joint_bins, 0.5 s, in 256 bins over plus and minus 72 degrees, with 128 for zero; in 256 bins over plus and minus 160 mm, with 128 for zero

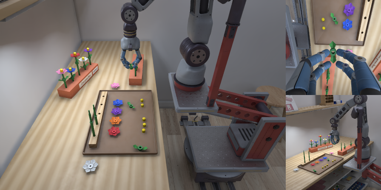R joints -6 -2 135 0 46 1, 625 34 180, 0 1 -100, 100 7 0, 16, tips 18 -16 147, 18 15 147, -18 14 146, -18 -14 146. Torso joints 358. Base. Camera 576 927 658, -1 -80 -60, -100 1 1

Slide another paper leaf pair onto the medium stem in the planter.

156 124 124 128 136 110 23 128 129 128 128 128 128 128 128 128 128 128 128 128 128 128 128
